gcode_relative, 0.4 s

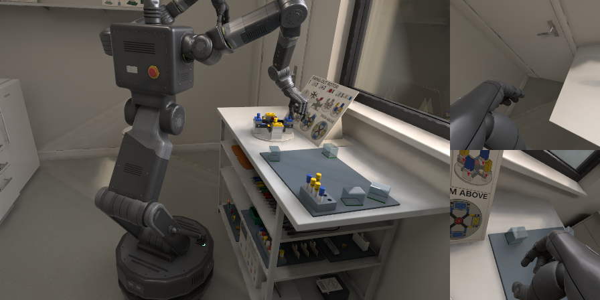R 256 -559 979, -1 -2 -100, -15 -99 3, 14, tips 15 26 124, 15 68 126, 6 42 72, -10 39 64, -22 40 59. L 498 -70 1339, 0 0 -100, -100 0 0, 96, tips 15 12 123, 21 -106 124, 4 -106 125, -13 -107 122, -28 -104 102. Base. Camera -1015 -754 1367, 84 36 -41, 41 -91 4

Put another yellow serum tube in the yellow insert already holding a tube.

T1 G91 G1 X-107.9 Y-43.3 Z0.5 A0.5 B-0.2 C-15.3 S14.1
T1 M100 (middle) 0.5 0.4 1.0
T1 M100 (ring) 0.0 1.1 1.2
T1 M100 (little) 0.8 -0.9 0.6
T2 G91 G1 X0.2 Y0.6 Z0.0
